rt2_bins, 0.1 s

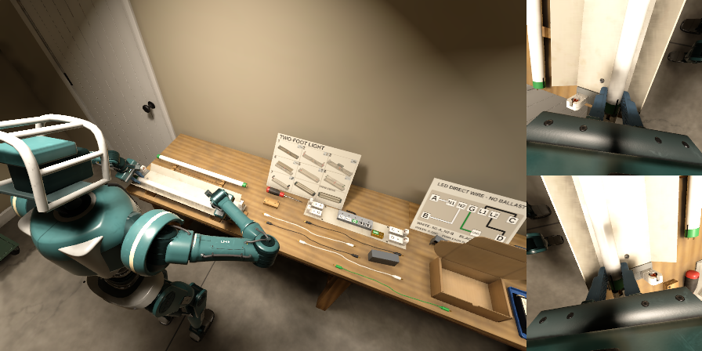R 392 -228 67, 27 6 -96, 96 -1 27, 25. L 397 305 67, 27 -8 -96, -96 1 -27, 25. Base. Camera -117 -601 1050, 61 23 -76, 37 -93 1

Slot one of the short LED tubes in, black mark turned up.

0 128 128 129 128 140 128 255 128 128 129 128 142 128 255 128 128 128
